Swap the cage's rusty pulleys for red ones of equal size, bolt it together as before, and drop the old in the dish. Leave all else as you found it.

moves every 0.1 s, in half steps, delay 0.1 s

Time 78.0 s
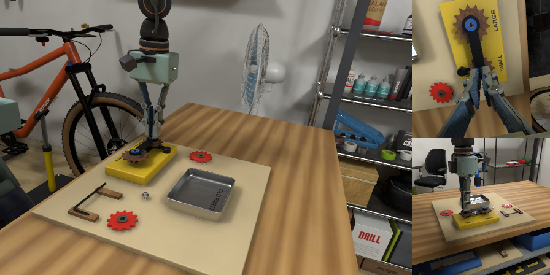C525 R474572415500600501400500503006e396462404

R500502500498382500500
R500502500498382500500
R500502500500384500500
R500502500500384502500
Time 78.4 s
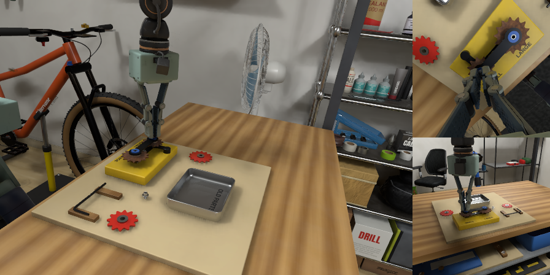C525 R474572415500600500427500432006e397463400

R500502500500386502500
R500502500500406500500
R500502500502434500500
R500502500502466500500
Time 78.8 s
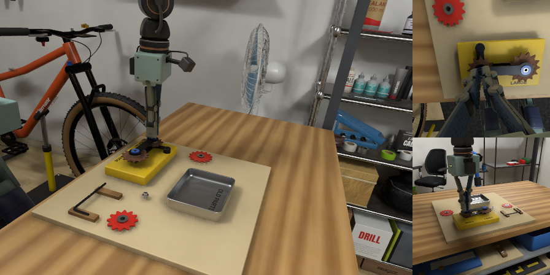C525 R474571415500600500499500400006e397465393

R500502500500488500500
hold
hold
R500500500500526500510
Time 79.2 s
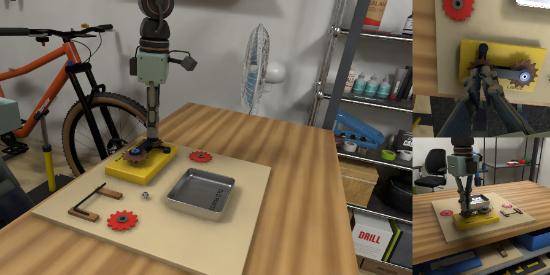C525 R474571415500600500505500400006e397465392

R500498500500554500507
R500498500500584500500
R502500500500606500500
R502498500500614500500
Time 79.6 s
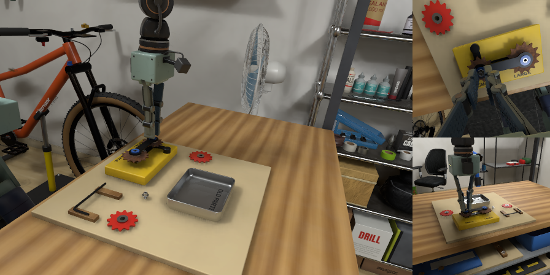C525 R474571415500600500457500410013e397464395

R500500500500618500500
R500500500500620500500
R500500500500618500500
R500500500500618500500
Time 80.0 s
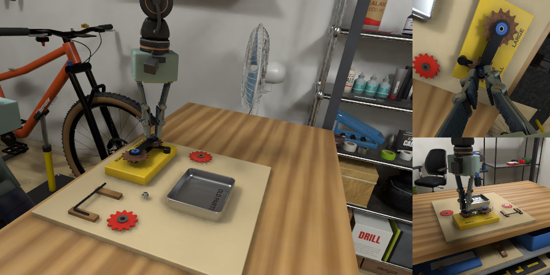C525 R474571415500600500401500488013e397462403

R500500500500616500500
R500500500500616500500
R500500500500618500500
R500500500500616500500
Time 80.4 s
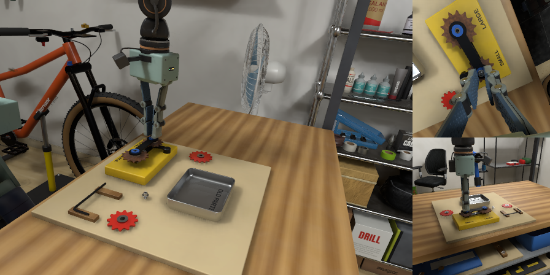C525 R474571415500600501429500570013e396462408

R500500500500616500500
R500500500500618500500
R500500500500618500500
R500500500500618500500
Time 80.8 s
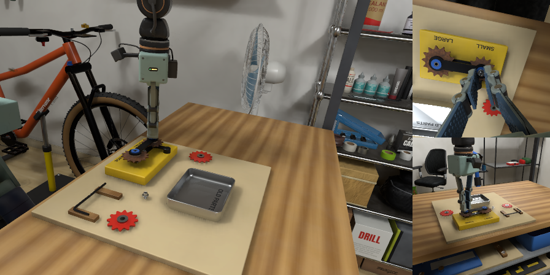C525 R474571415500600500498500600013e396461412

R500500500500618500500
R500500500500618500500
R500500500500618500500
R498500500500616500500
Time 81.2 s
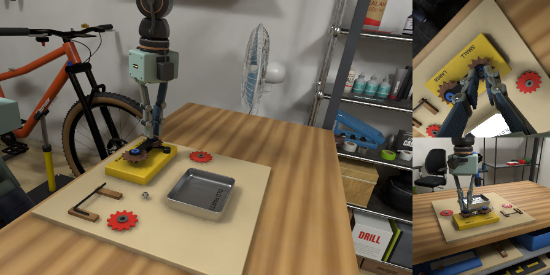C525 R474571415500600500578500563013e396461418

R500502500500616500500
R500502500500616500500e503506532
R500500500500618500500
R500500502500618500500
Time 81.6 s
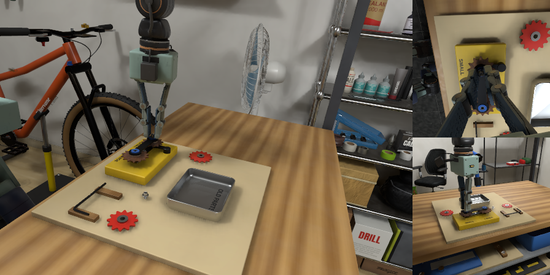C525 R474572415500600500598500479013e396462424

R500500500500616500500
R500500500500616500500
R500502500500614500500
R500502500500592500500
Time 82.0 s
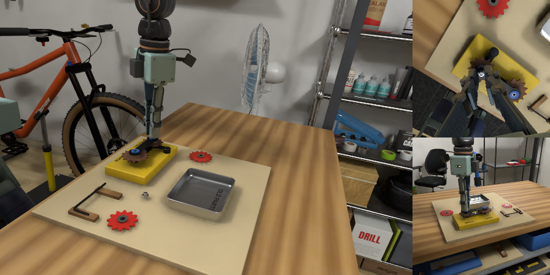C525 R474572415500600500545501411013e397464430

R500502500500566500487
R500500500500536500500
R500500500500508500500
R500502500500478500500
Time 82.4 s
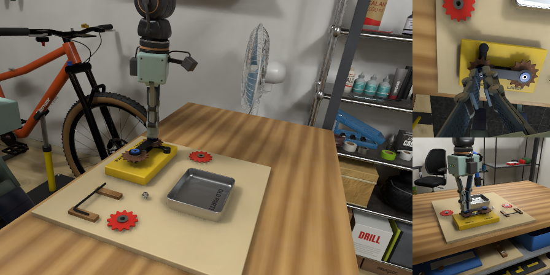C525 R474572415500600501505501400007e397465434

R500502500498450500500
R500502500498420500500
R500502500500396500500
R500502500502388500500
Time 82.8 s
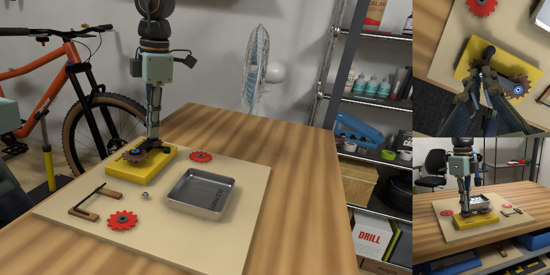C525 R474572415500600499549500413006e397464431

R500502500502386500500
R500502500500384500500
R500502500500386500500
R500502500500386502500
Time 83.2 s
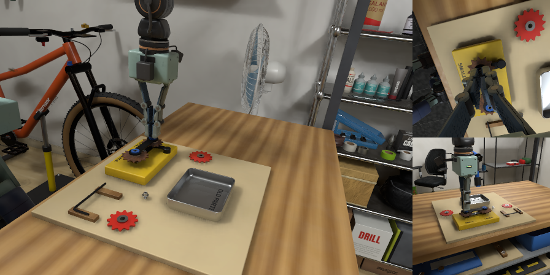C525 R474572415500600500598500482006e396462425

R500502500500386502500
R500502500500386500500
R500502500500386500500
R500502500500384500500
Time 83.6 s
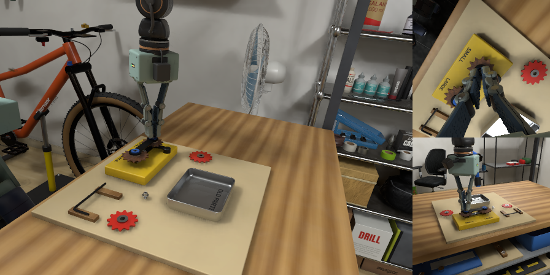C525 R474572415500600500570500572006e396461418

R500502500500386502500
R500502500500386502500
R500502500500386500500
R500502500500386500500
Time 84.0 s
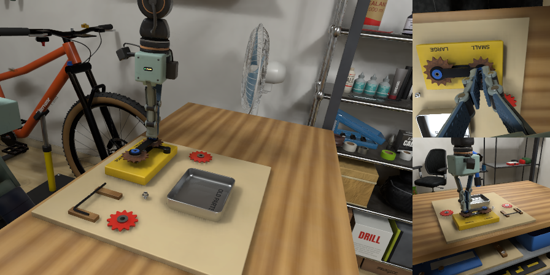C525 R474572415500600500500500600006e396461414

R500502500500386500500
R500502500500386500500
R500502500500388502500
R500502500500388502500
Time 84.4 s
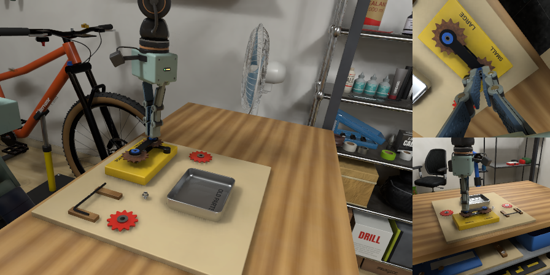C525 R474571415500600500424500565006e396462408

R500502500500384500500e500502482
R500502500500384500500
R500502500500384500500
R500502500500386500500
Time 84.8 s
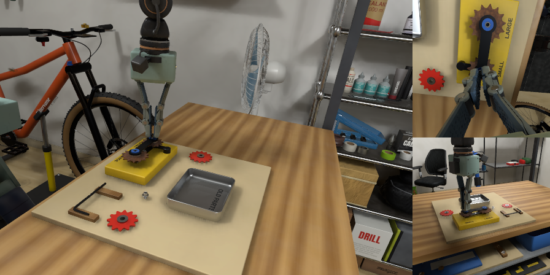C525 R474571415500600500402500483006e397462403

R500502500500386500500
R500500500500386500500
R500498500500390502500
R500498500500410502500
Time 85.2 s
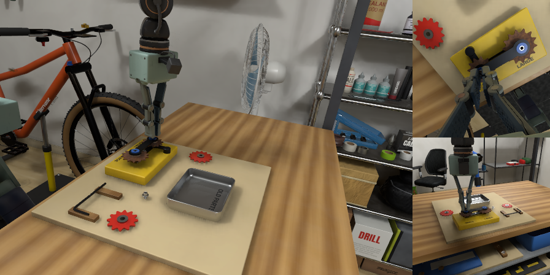C525 R474571415500600500450500414006e397463397

R500498500500436500500
R500498500500466500500
hold
hold
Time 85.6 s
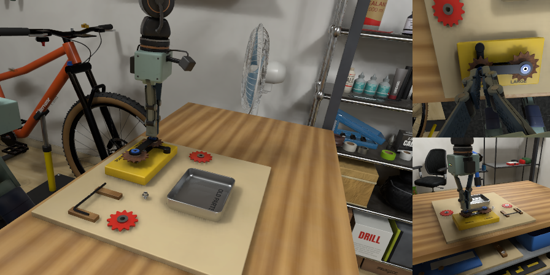C525 R474571415500600500488500401006e397465394

hold
R502488500
R504478496500506500500
R517482492500522498500
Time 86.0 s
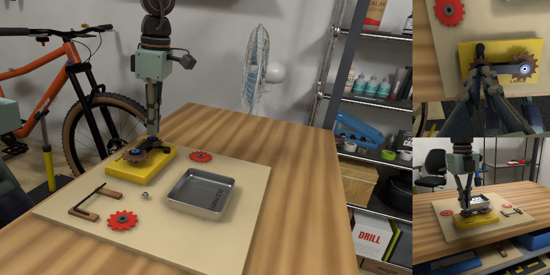C525 R475569415499600500488500401006e397465394

R534492483500542498500
R553500475500562500500
R567502471500576500500
R565510471500576500500
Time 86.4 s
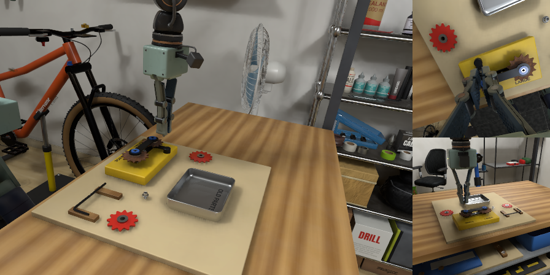C525 R486567410499600500445500416006e404470395

R553522475500564498500
R538546482498546498500
R525564489498530498500
R513560493500516498500
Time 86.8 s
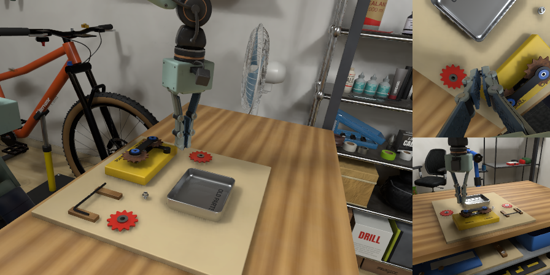C525 R495577406499600500418499443006e413478396

R504544498
R500526500
R500516500500500500500
hold
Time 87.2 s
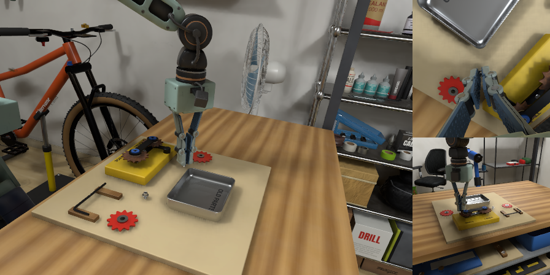C525 R495584406500600500417500445006e415480395

R500502498
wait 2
R500502500500500500510
R500502500500500500504
hold
